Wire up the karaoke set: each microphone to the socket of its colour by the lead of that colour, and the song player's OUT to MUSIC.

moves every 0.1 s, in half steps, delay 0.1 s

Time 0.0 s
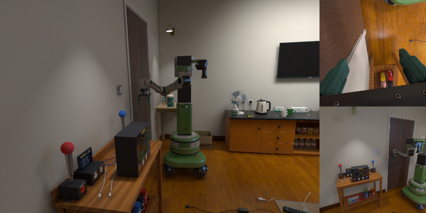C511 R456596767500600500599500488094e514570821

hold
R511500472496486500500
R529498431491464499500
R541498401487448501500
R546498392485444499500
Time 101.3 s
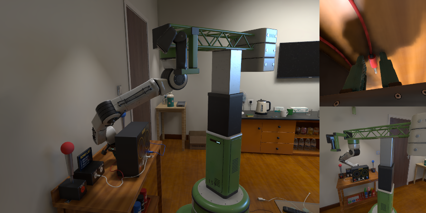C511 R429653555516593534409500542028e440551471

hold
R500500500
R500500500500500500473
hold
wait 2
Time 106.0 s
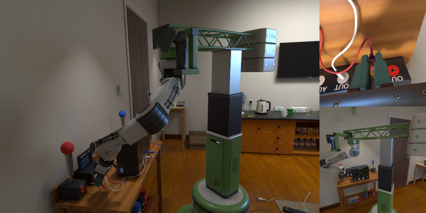C511 R419644465461592508481500402013e495545415

R485506467500502500500e489484498
R488504481e489488500
R491500493e492494501
R490500497e493500503
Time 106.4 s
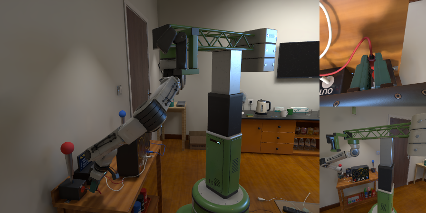C511 R416646458461592508480500402013e493542415

R486500503e489502504
R484498504e487502505
R489498504e491500504
Re496500501
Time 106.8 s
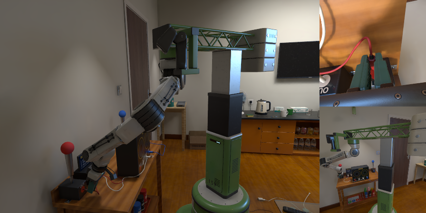C511 R413646458461592508481500402013e491542415

hold
hold
hold
R493500503
R484500504
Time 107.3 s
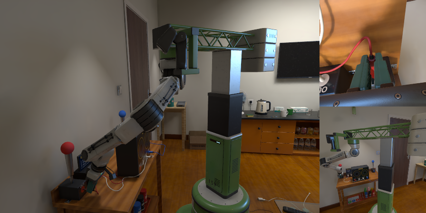C511 R413646458461592508481500402013e490542416

R478500504
R474500506
R472500506
R468500506
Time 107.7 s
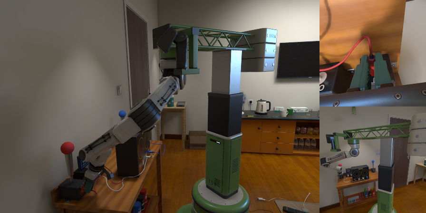C511 R410645458462592508481500402013e488542417

R466502507
R468502506
hold
hold
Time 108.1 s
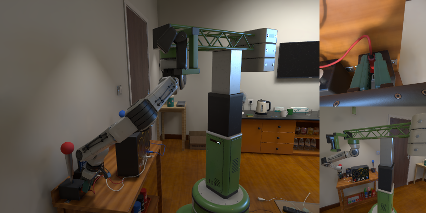C511 R407645459463593508481500402013e485542418

R476500505
R472500504
R470500505
hold
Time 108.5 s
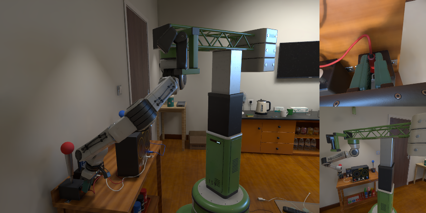C511 R407645459464593507481500402013e484542418

hold
R474500506
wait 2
R488500502500500504500
R500500500500500500518e497494499
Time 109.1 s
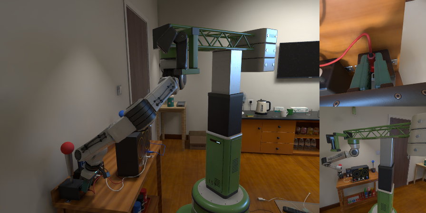C511 R406645459464593507481500402013e483542419

R502500499
hold
hold
R500500500
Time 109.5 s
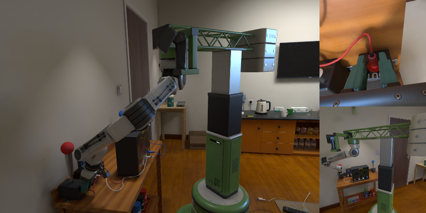C511 R406645459464593507480500402030e483541419

hold
hold
hold
R502500499
R504500499500500500470
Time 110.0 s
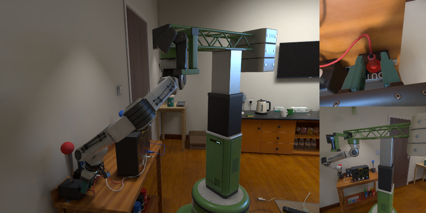C511 R406645459464593507481500402031e483541418

hold
hold
hold
hold
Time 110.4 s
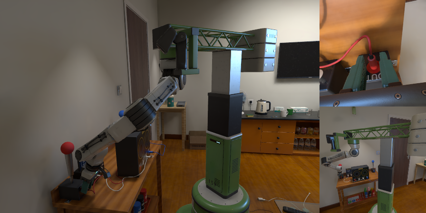C511 R407646459464593507481500402023e484541418

R500498500
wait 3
R502498499
R504498500
hold
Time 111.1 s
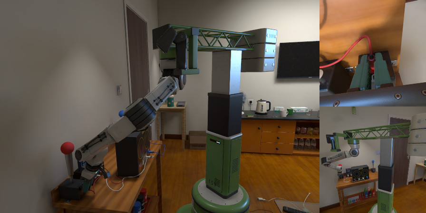C511 R407646459464593507480500402013e484541418

R506498500500500500518
R502498499
R500498500
hold
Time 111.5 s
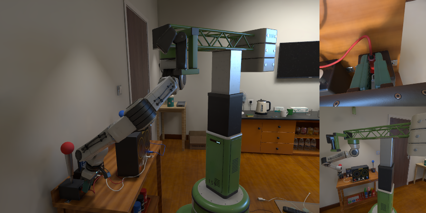C511 R407645459464593507481500402013e484541418

hold
hold
hold
hold
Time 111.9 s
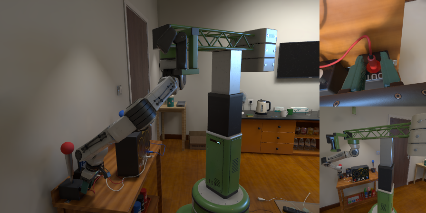C511 R407645459464593507481500402031e484541418

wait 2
R508476503500502500500
R516452509499506498500
R519442521499514498500e501452487
R518448540499522496500
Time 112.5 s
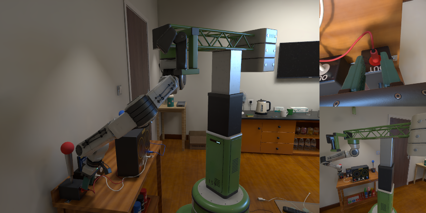C511 R409639460465593508478500403031e485538417

R513458568498536494500
R510466588497548493540
R507478602497556493540
R504484610495560493540e424484542
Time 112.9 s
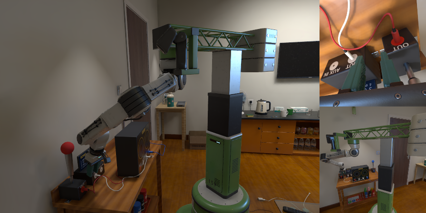C511 R412631475472595515451500413031e479530417

R503490613495562491540e417488551
R502494611493562492533e418498559
R504498610493560494500e425504561
R508498610494560496500e426504569
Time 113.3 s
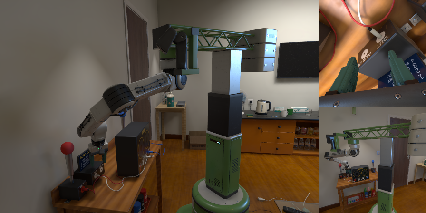C511 R412629498485597521418500442062e463528427

R514502608492560497500
R517506607493558498500
R524516607493556498500
R526524601491554499500e443520591
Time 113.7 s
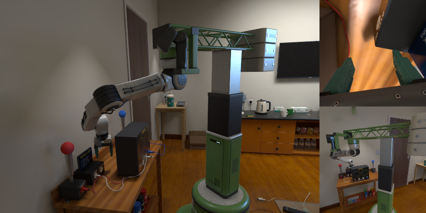C511 R415630521496598520402500482072e449529443

R534530588492550501500e450516588
R540534570494542500500e464518574
R533534547496528500500
R523532526498514501500
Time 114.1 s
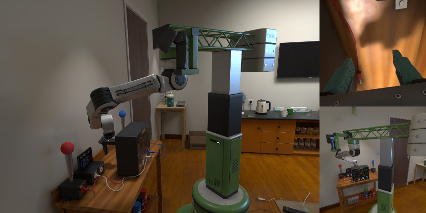C511 R422637538502599514401500515072e438534460

R511520511498506501500
hold
R498500501500500500500
hold
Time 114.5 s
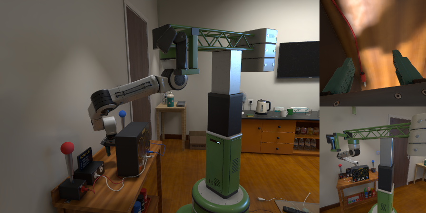C511 R424640540503599513402500520072e437537465

hold
hold
R509510514
R519522527
R524530536
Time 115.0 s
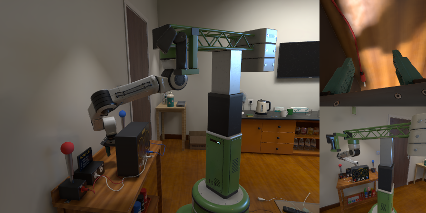C511 R425641541503599513402500519072e437537465

R521532533
R512536521e499524526
R505540507e503524518
R500536500e504522511
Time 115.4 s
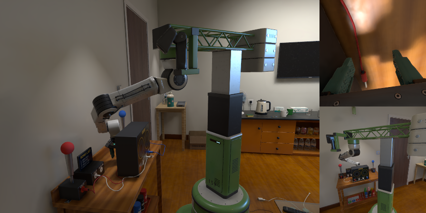C511 R429648547503599513402500519072e436543472

R500526500e504518505
R500512500e503508501
R503506501e502504499
R500502500
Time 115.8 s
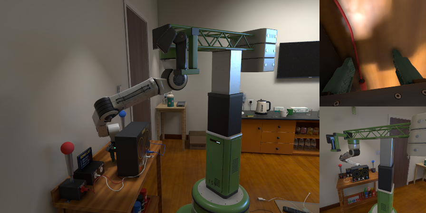C511 R429654547503599513402500519072e437547473

hold
R500498500501498502460
R500498500501498502460
R500498500500500500460
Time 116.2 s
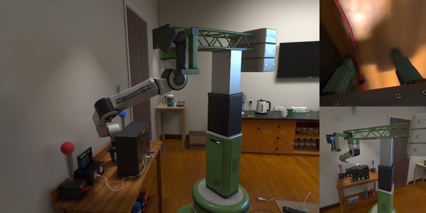C511 R429654547502599514402500519072e437547473

hold
R500500500500500500460
R500500500500500500460
R500500500500500500460
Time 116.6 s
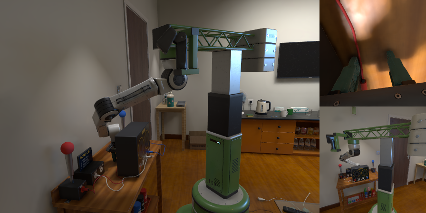C511 R429654547502599514402500519047e437547473

R501500502500500500462
hold
hold
R500498500
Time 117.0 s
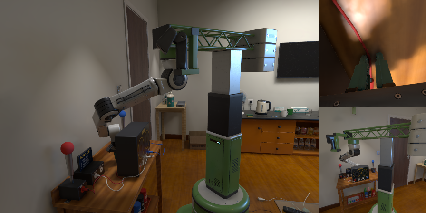C511 R429654547502599514402500519011e437547473

hold
hold
R500500500
hold
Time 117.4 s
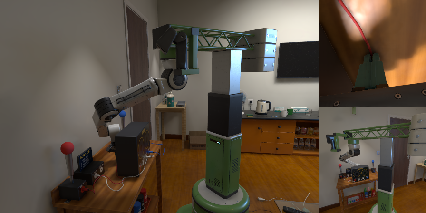C511 R429654547502599514402500519003e437547473

hold
R492500490
R484498480
R480498476
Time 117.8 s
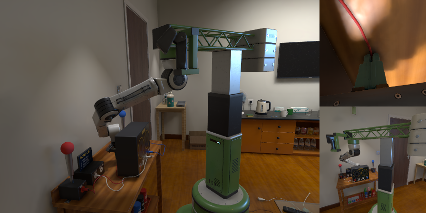C511 R428654546502599514402500519003e438547473

R483498479500500500525
R489500487
R496500495
hold
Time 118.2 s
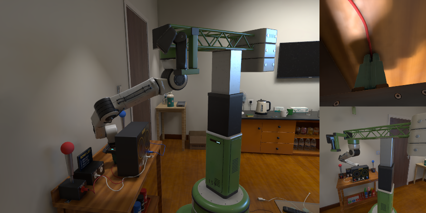C511 R425654542502599514402500519003e439547469

hold
hold
hold
hold
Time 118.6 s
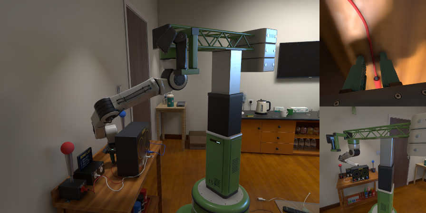C511 R425654542502599514402500519028e439547469

R500496500
R500482500e495482498
R501464504502502499500e493472492
R506448528514506497500e498476484
R513440551526508494500e508494476
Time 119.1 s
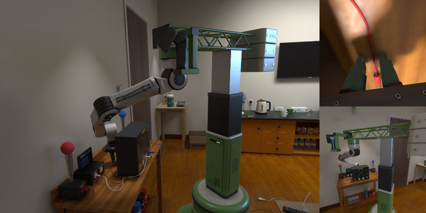C511 R425650542503599514402500519028e438544469

R516450558529510493500
R516466552528510494500
R510482537519506495500
R506492521510504498500
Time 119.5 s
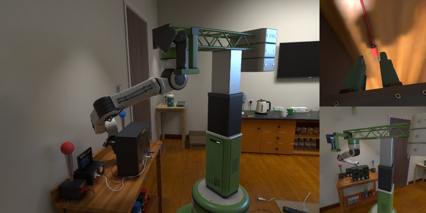C511 R428640553508594532403500526028e440545464

R504498509504502499500
hold
hold
hold
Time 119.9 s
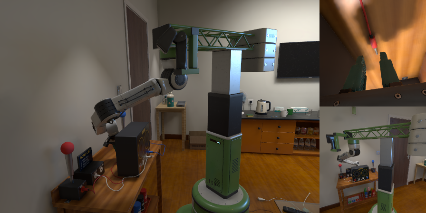C511 R429639556510593536404500527028e441547464

hold
hold
hold
R499500498
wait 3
R499526503496492501500
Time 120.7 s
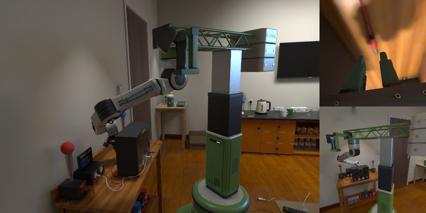C511 R428639556510593536404500527028e441547464

R495552504494484502500e497520525
R497560503e501528525
R498550501498494501500
R500536500
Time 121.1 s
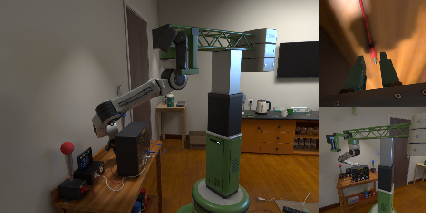C511 R428648556507594534402500521028e441551467

R501524502500500500500
R500512500
R500506500
hold
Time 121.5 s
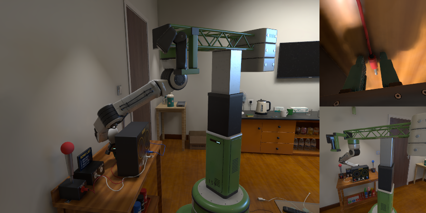C511 R428654556507594534402500520028e442555469

hold
R499502498500500500472
hold
hold
hold
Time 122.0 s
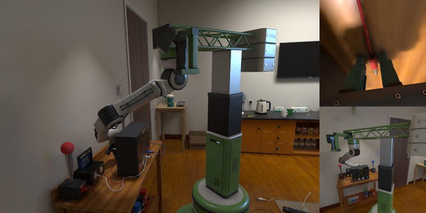C511 R428654556507594534402500520028e443555469

hold
hold
hold
hold
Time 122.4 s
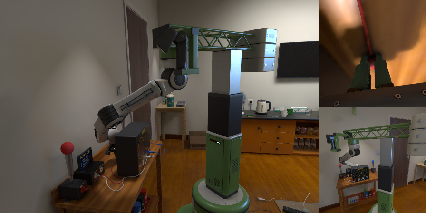C511 R428654556507594534402500520013e443555469

hold
hold
R492478497498498501500
R481454490500496500500
R460440475500490500500e493458471
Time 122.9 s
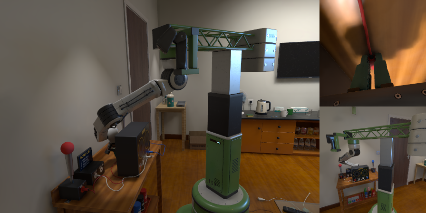C511 R427651556506594534402500519012e442554468

R446440459500484500500e499458460
R444444442500478500500e508460448
R451448429502474499500e519464437
R467452414502470499500e529460425
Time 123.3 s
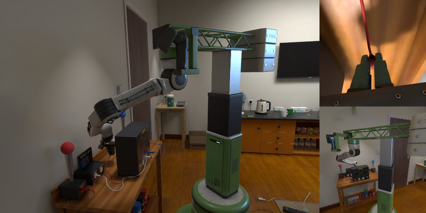C511 R417640548503594534400500509013e442546460

R482456404502466499500e541460416
R493466398502464499500e549464415
R494474395500464500500e555468419
R498484394500462500500e559474426
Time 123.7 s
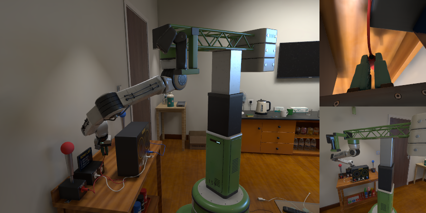C511 R412631526493593535402500482013e450537443

R503490396500462500500e563478431
R513500401502462499500e566482436
R525504405502462499500
R539508412500462500500
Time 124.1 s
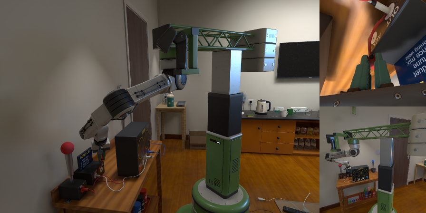C511 R414629504484593533411500455013e463533429

R554510424500462500500
R570512437500462500500
R584512444500462500500
R595512457500462500500
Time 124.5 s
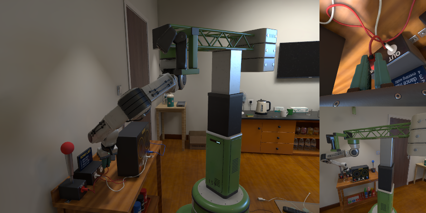C511 R424631490476593528424500435013e479532418

R600512466500462500500
R606512474500464500500
R606512481499464498500
R608514491499464498500
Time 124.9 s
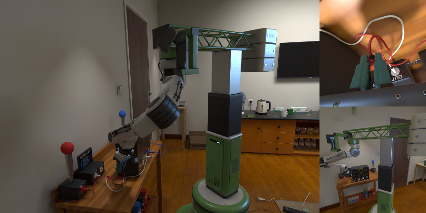C511 R448634482468593520447500415013e505538411

R607514500497466499500
R604512507498466501500
R597510512500466500500
R580508514499472498500
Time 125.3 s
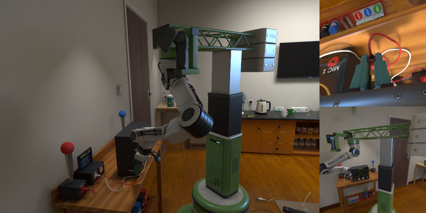C511 R469637482464593511470500405013e534549413

R559506514499480498500
R531504507
R511502502
hold
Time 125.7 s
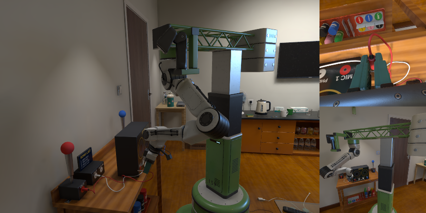C511 R480638484463593507482500402013e550553420

hold
R500500500500498500500
hold
hold
hold
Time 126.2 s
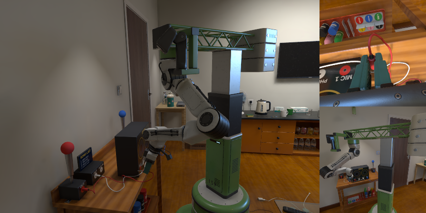C511 R480638484464593506483500402013e551553420

R495500498 B498500500
R492500495 B495500500
R486498492 B492500500
R482498487 B490500500
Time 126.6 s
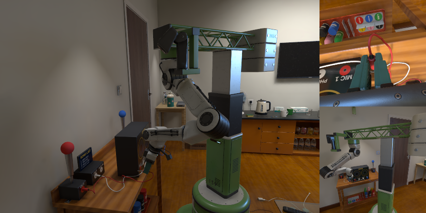C511 R480638484464593506483500402013e551553420

R480500486 B488500500
R479500484e476490488 B487500500
R476500483e473488487 B486500500
R475500484e479492489 B485500500
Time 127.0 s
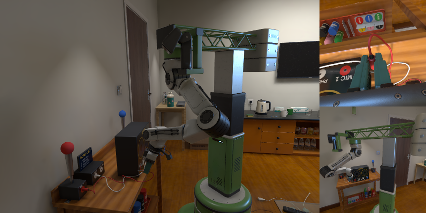C511 R480638484464593506483500402013e551552421

R475498484 B485500500
R476498483 B486500500
R476500483 B487500501
R480500486 B488500501
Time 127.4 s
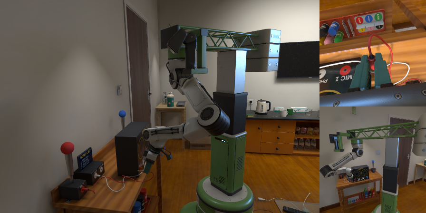C511 R480638484464593506483500402013e552550423

R483500489 B489500500
R486498492 B492500500
R492500495 B494500500
R494500496
